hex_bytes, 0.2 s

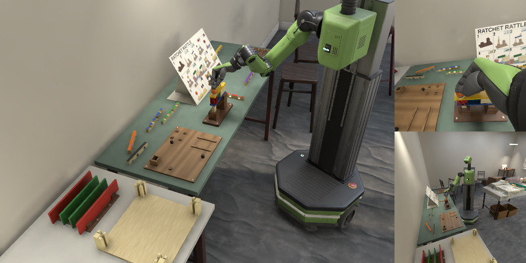R 40 940 1578, -39 76 -53, -77 5 64, 0, tips 16 42 124, 18 51 125, 6 44 71, -10 40 63. Base. Camera 1131, -3 61 79, 100 5 0

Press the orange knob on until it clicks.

7E0802828800800800FFF81C89A76783276574E8008007F38008007F4800800800
